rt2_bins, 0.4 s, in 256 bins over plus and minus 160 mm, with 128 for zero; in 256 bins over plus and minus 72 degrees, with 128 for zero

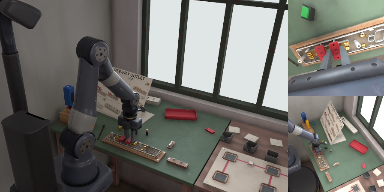R 354 -66 47, -1 0 -100, -1 -100 0, 23. Base. Camera -666 -685 882, 79 42 -45, 48 -87 3

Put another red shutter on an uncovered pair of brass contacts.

0 128 128 125 128 128 128 211 128 128 128
